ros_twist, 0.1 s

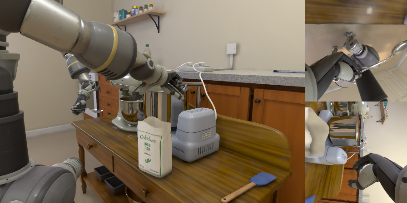R 671 67 300, 73 24 -64, -11 97 24, 32, tips 12 17 104, 20 62 105, 5 62 105, -8 34 55, -18 33 50. L 159 308 188, -5 -100 0, 0 0 100, 0, tips 13 -34 104, 22 -43 105, 4 -44 104, -9 -36 47, -18 -36 43. Camera 661 -622 408, -12 98 -18, 99 12 -1

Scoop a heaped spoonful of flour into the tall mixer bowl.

right_twist: {linear: {x: -0.085, y: -0.005, z: -0.128}, angular: {x: 0.15, y: 1.38, z: -0.56}}
right_gripper: {position: 0.032}
right_thumb: {thumb_x: 0.000, thumb_y: 0.000, thumb_z: 0.000}
right_index: {index_x: 0.000, index_y: 0.000, index_z: 0.000}
right_middle: {middle_x: 0.000, middle_y: 0.000, middle_z: 0.000}
right_ring: {ring_x: 0.000, ring_y: 0.000, ring_z: 0.000}
right_little: {little_x: 0.000, little_y: 0.000, little_z: 0.000}
left_twist: {linear: {x: 0.000, y: 0.000, z: 0.000}, angular: {x: 0.00, y: 0.00, z: 0.00}}
left_gripper: {position: 0.000}
left_thumb: {thumb_x: 0.000, thumb_y: 0.000, thumb_z: 0.000}
left_index: {index_x: 0.000, index_y: 0.000, index_z: 0.000}
left_middle: {middle_x: 0.000, middle_y: 0.000, middle_z: 0.000}
left_ring: {ring_x: 0.000, ring_y: 0.000, ring_z: 0.000}
left_little: {little_x: 0.000, little_y: 0.000, little_z: 0.000}
